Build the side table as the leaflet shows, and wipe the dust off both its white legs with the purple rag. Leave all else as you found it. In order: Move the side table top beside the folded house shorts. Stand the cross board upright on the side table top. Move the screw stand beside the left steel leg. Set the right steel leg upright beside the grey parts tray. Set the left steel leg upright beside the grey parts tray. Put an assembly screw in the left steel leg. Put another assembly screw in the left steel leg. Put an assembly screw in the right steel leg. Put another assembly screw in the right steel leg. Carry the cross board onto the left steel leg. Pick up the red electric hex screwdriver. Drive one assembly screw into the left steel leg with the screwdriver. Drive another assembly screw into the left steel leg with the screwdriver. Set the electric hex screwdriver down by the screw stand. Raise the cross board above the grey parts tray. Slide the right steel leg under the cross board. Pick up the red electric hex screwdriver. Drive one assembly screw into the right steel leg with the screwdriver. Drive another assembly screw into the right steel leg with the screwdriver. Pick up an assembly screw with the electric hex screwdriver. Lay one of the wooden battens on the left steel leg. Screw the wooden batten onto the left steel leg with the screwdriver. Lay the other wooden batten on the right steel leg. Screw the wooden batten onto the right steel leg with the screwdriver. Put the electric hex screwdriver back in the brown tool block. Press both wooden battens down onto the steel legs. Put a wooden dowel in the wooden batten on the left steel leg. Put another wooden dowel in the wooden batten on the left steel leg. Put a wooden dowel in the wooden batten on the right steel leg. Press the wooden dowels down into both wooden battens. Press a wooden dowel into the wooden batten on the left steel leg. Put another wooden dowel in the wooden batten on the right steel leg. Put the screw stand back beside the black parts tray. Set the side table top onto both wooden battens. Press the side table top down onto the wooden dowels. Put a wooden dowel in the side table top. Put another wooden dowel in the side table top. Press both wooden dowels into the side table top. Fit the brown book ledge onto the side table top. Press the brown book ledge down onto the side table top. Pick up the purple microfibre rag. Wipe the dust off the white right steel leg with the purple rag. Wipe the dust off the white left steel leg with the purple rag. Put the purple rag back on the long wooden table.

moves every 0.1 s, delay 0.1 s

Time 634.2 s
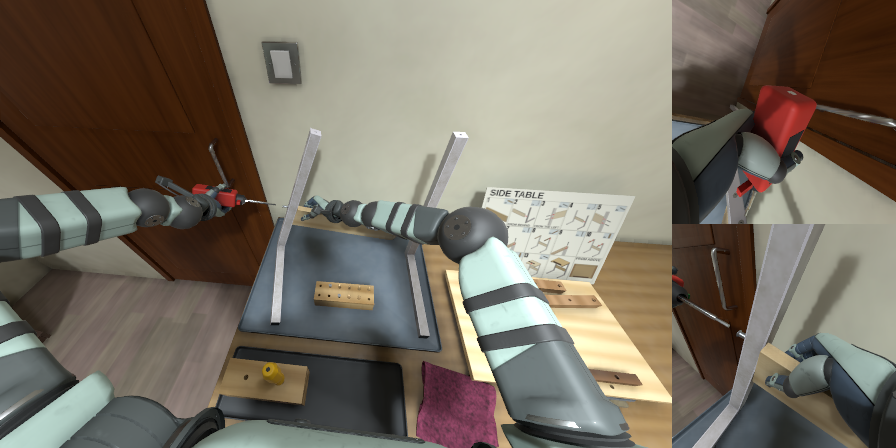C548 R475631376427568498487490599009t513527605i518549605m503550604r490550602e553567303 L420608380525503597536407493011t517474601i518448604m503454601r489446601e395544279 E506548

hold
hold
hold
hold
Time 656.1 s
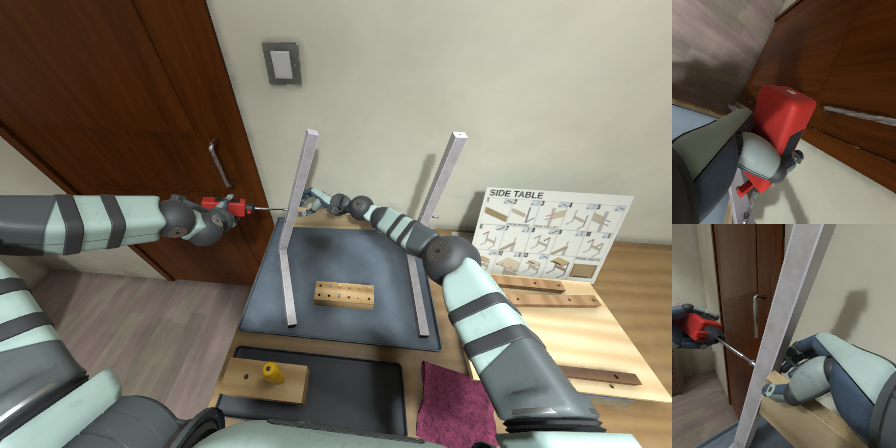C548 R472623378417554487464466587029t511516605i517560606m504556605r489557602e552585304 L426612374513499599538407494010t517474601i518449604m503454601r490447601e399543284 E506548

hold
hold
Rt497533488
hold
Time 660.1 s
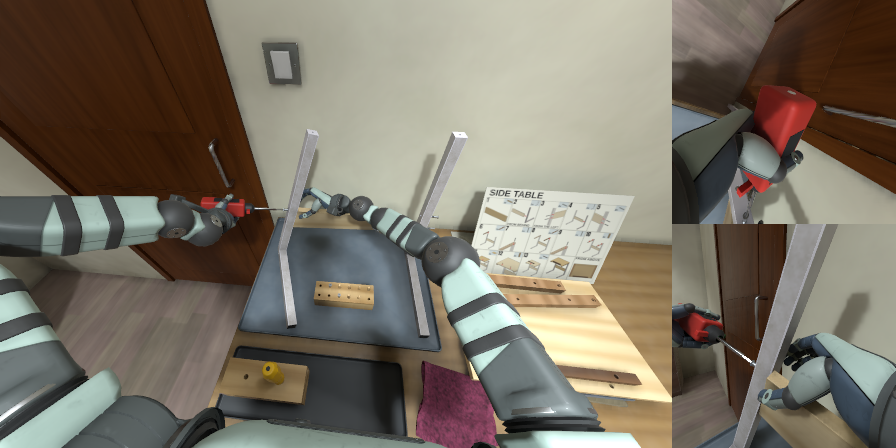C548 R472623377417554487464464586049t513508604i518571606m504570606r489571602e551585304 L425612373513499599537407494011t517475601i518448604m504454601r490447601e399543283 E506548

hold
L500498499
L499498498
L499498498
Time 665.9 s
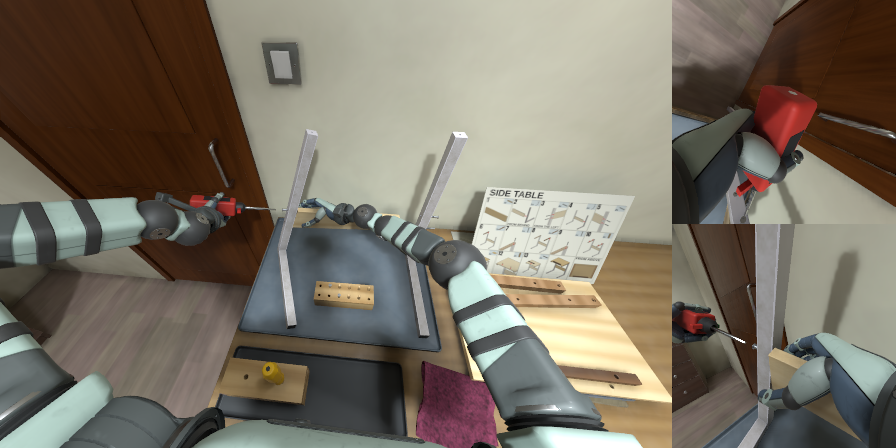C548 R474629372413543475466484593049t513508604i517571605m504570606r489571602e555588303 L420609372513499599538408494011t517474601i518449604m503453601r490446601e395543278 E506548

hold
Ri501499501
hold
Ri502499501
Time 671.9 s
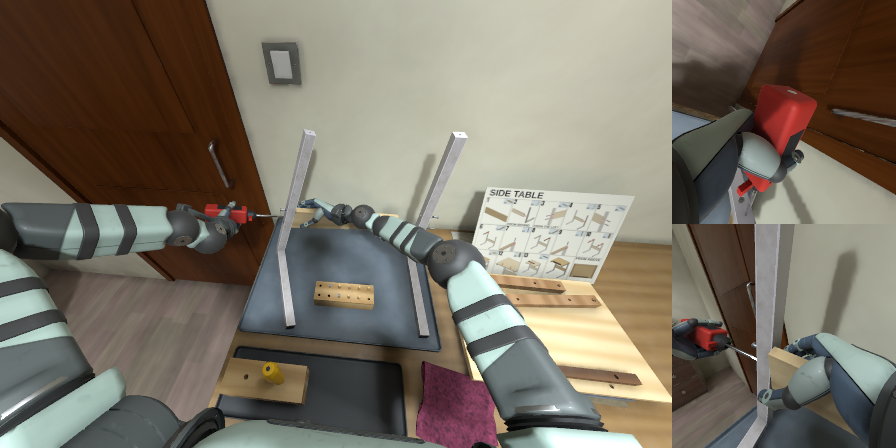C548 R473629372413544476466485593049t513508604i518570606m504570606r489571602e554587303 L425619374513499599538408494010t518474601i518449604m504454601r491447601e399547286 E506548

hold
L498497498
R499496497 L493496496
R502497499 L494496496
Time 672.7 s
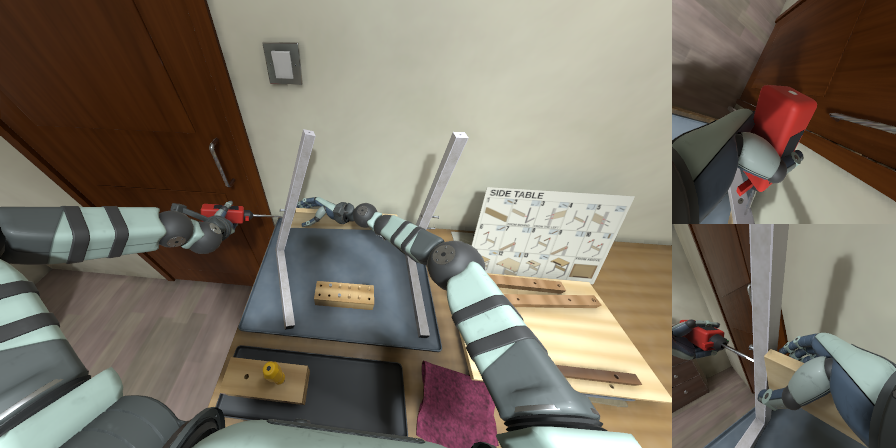C548 R476626374413543475465484592051t513508604i520575605m504570606r489571602e557586304 L423618373513499599538408494010t517474601i518449604m504454601r491446601e397547284 E506548

R515476504498502501500i498497500 L501498498
R511480506494505502500
R506485507491508504500
R503489508489510506500
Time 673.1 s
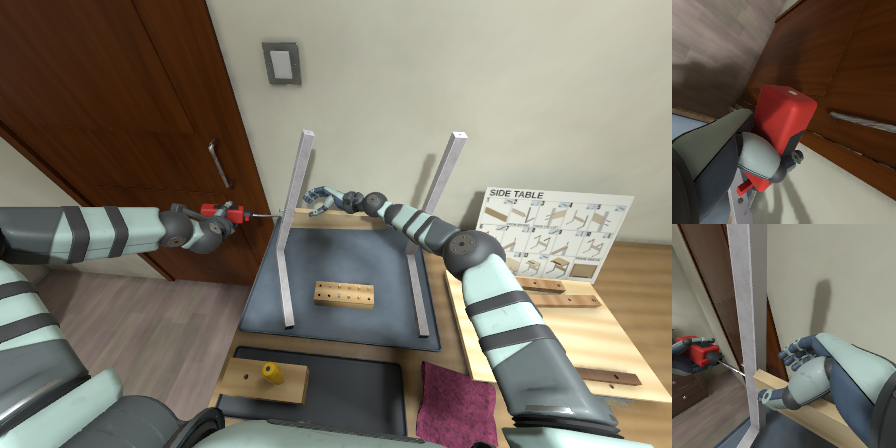C548 R481619376412541477469488594049t513508604i518571605m504570606r489571602e560581304 L423618373513499599538408494010t517474601i518449604m504454601r491446601e397547284 E506548

R501491508488511506500
R500492508487512506500
R500492507487512506500
R500492507487511506500
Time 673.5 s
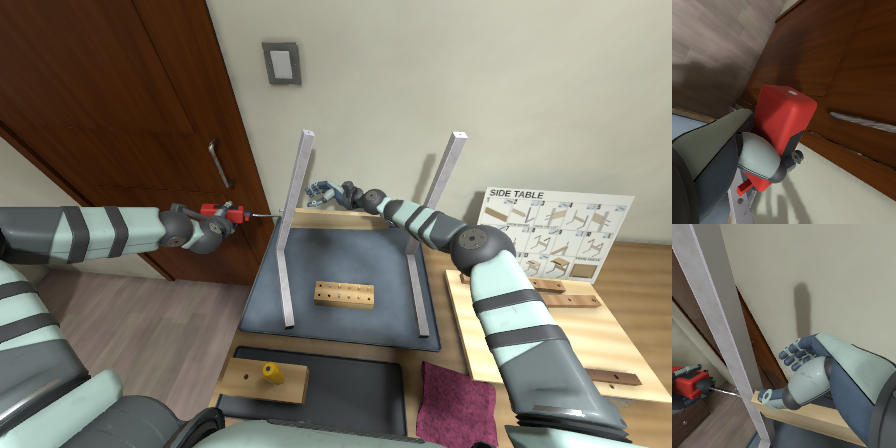C548 R481614382405528487488506599049t513508604i517571605m504570606r489571602e562577304 L423618373513499599538408494010t517474601i518449604m504454601r491446601e397547284 E506548

R501492508488511506500
R500492508488511505500
R500492507489511505500
R500494504492508504500
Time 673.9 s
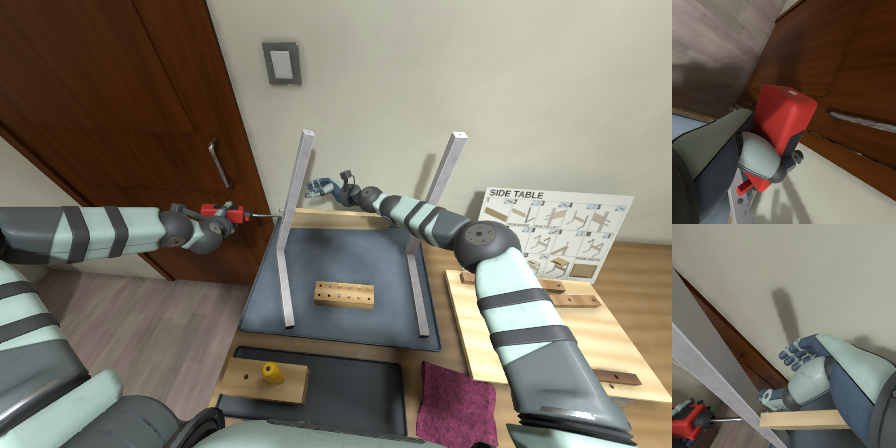C548 R480611386402518499503525597049t513508604i517570605m504570606r489571602e562574304 L423618373513499599538408494010t517474601i518449604m504454601r491446601e397547284 E506548

R501496501496504502500
hold
hold
R501499499500500500500
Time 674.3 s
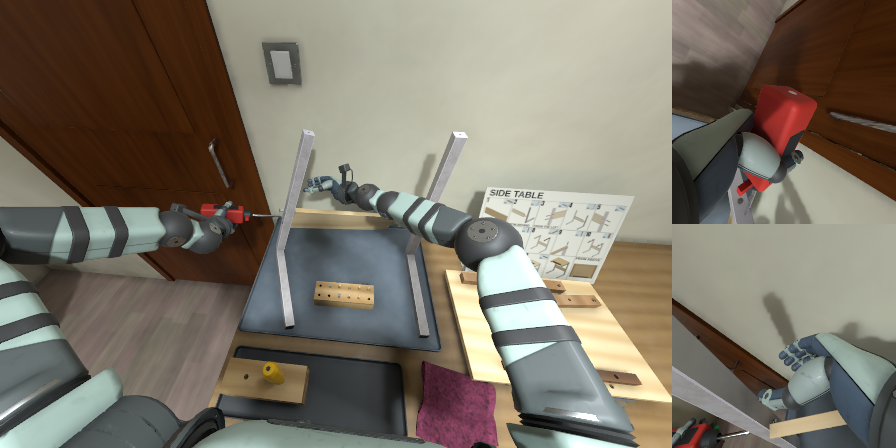C548 R480610388401516503508530595049t513508604i517570605m504570606r489571602e562573304 L423618373513499599538408494010t517474601i518449604m504454601r491446601e397547284 E506548

Lt506462479m500502499r500505499
R501499498
hold
hold
R502499497501500499500t500501500i500499500m500499500r500499500
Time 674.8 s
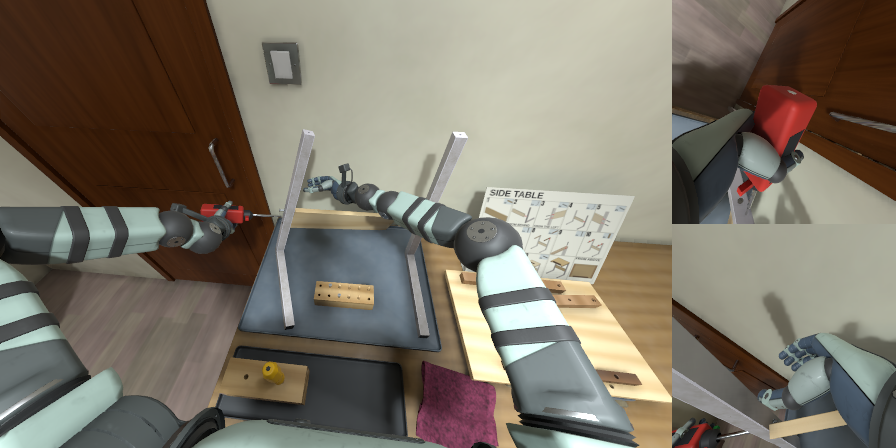C548 R480610388401516503508531595049t513508604i517570605m504570606r489571602e562573304 L423618373513499599538408494010t518474601i518449604m504454601r490446601e397547284 E506548

R503501497502499498500t500505500i500496500m500495500r500496500
R505504495505497495500t500507500m500498500r500495500
R506508493509495491500t501524496i500487499m500493499
R507509492511494489500t500501500i500498500m500498500
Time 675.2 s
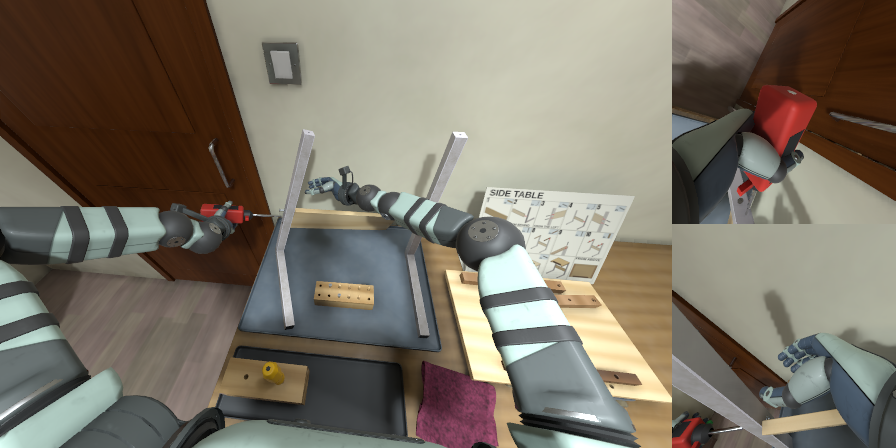C548 R482612386403524501506523597035t513518604i517564605m504566605r489566602e563573304 L423618373513499599538408494010t518474601i518449604m504454601r490446601e397547284 E506548

R507509492511493489500
R508509492511493488500
R507510491512493488500
R507510491512493488500
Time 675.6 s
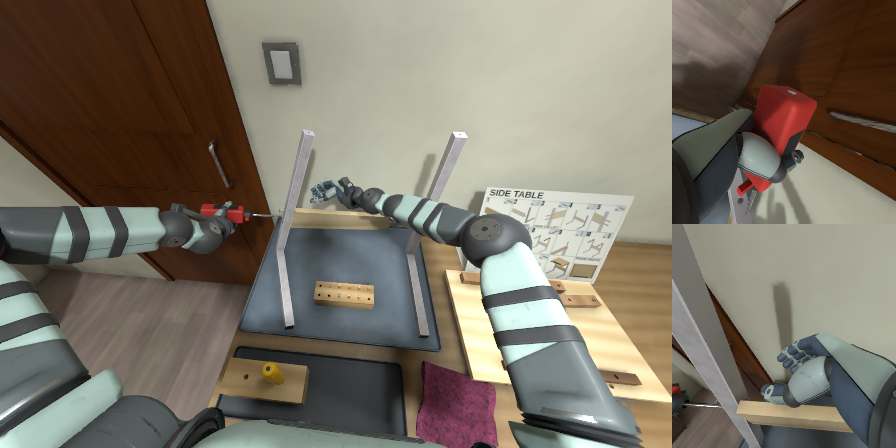C548 R485618383409541496498505600039t513514604i517565605m504565606r489566602e564571304 L423618373513499599538408494010t518474601i518449604m504454601r490446601e397547284 E506548

R507510491512493488500
R507510491512493488500
R507511491511494489500
R504510492510494490500
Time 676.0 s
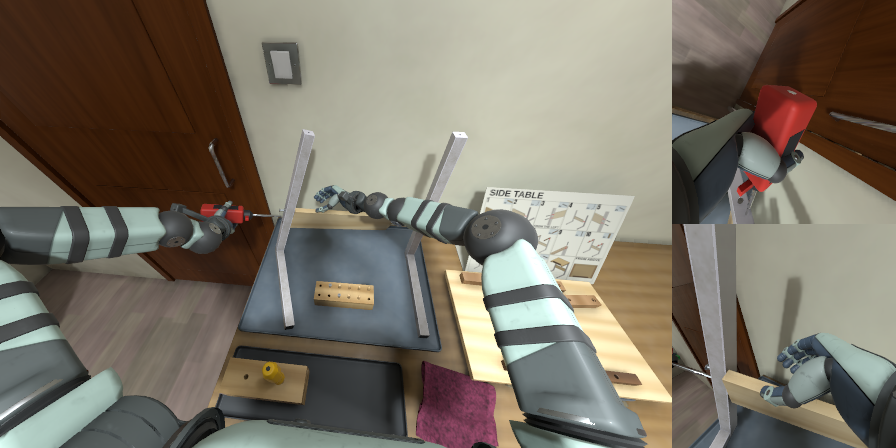C548 R488623380418557496487488599039t513513604i517565605m504565606r489566602e564568303 L423618373513499599538408494010t518474601i518449604m504454601r490446601e397547284 E506548

R499511492509495491500
R490512493506497494500
R482513494503498497500
R481513496
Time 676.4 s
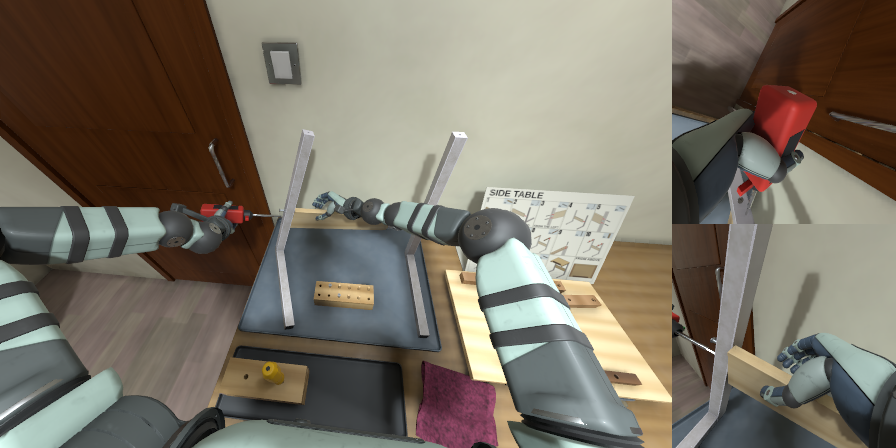C548 R485628378424565498481481596039t513513604i517565605m504565606r489566602e561568304 L423618373513499599538408494010t518474601i518449604m504454601r490446601e397547284 E506548

R483511497
R485511498
R487510498 Lm499502500r500506498
R488509498
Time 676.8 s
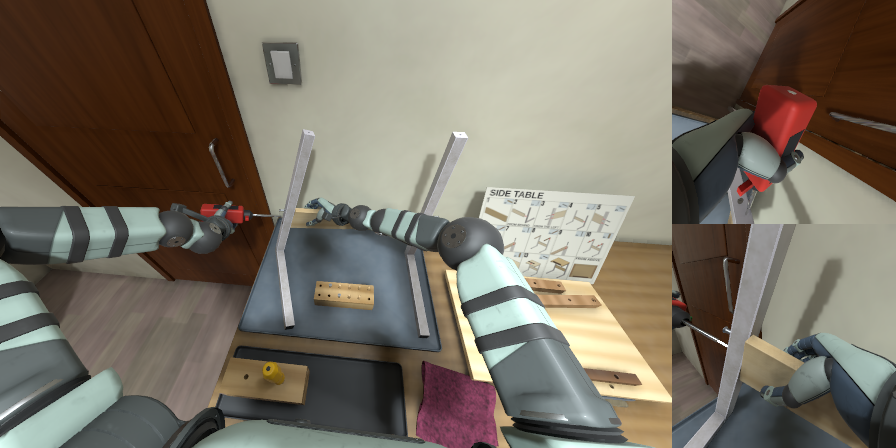C548 R477634377424565497480481596039t513513604i517565605m504565606r489566602e555574304 L423618373513499599538408494010t518474601i518449604m504454601r490446601e397547284 E506548

R490508498
R493506497
R496506496
R496506496
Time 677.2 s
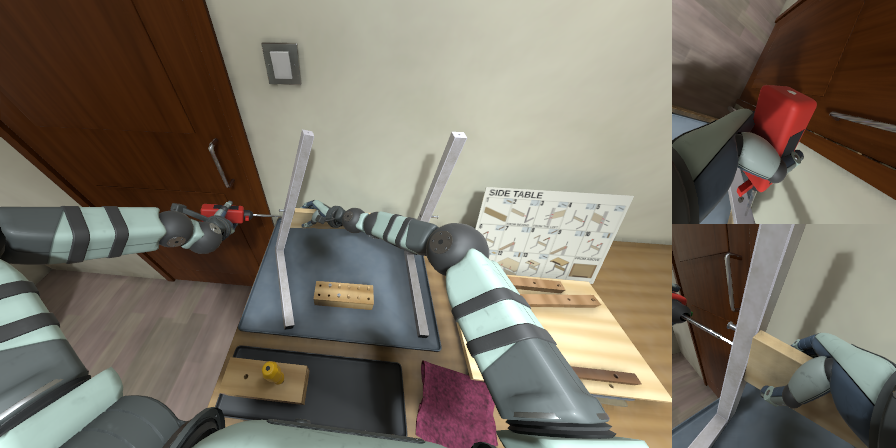C548 R474636378424565499481480596039t513513604i517565605m504565606r489566602e550577305 L423618373513499599538408494010t518474601i518449604m503453602r490446601e397547285 E506548

hold
hold
hold
hold
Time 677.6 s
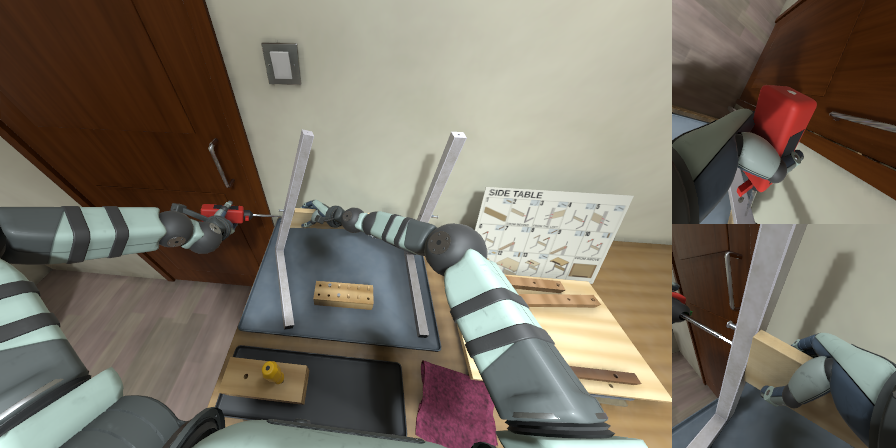C548 R474636379425566499481480596039t513513604i517565605m504565606r489566602e550577305 L423618373513499599538408494010t518474601i518449604m503453602r490446601e397547285 E506548

hold
Rt500501500i500498500m500498500r500498500
Rt500504500i500495500m500495500r500495500
Rm500495500r500495500
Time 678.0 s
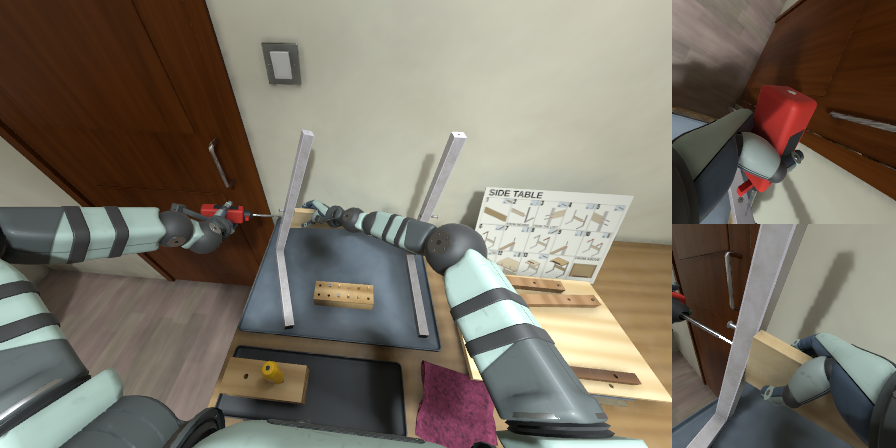C548 R474636379425566499481480596038t513514604i517564605m504564606r489565602e550577305 L423618373513499599538408494010t518474601i518449604m503453602r490446601e397547285 E506548

Rt500504500i500495500m500494500r500495500
Rt500504500i500495500m500494500r500494500
Rt500504500i500495500m500494500r500494500
Rt500504500i500495500m500494500r500494500
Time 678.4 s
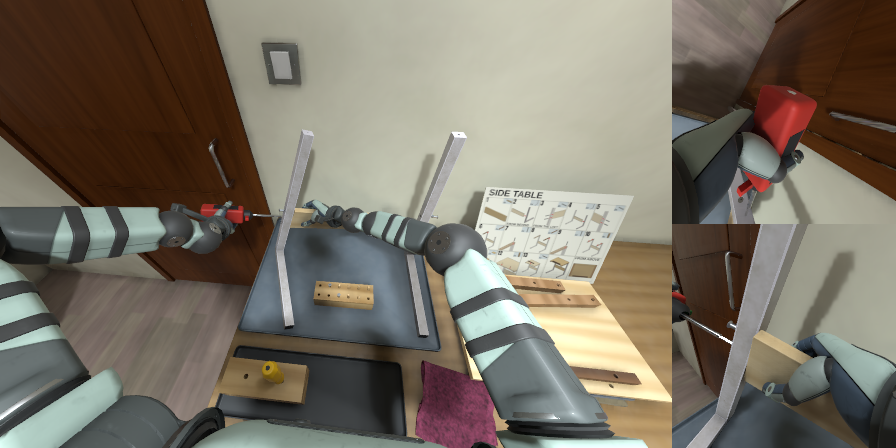C548 R474636379425566499480480596024t513519604i517557605m504556606r489557602e550577305 L423618373513499599538408494010t518474601i518449604m503453602r490446601e397547285 E506548

Rt500504500i500495500m500494500r500494500
Rt500504500i500495500m500494500r500494500
Rt500505500i500495500m500494500r500494500
Rt500499500i500494500m500494500r500494500
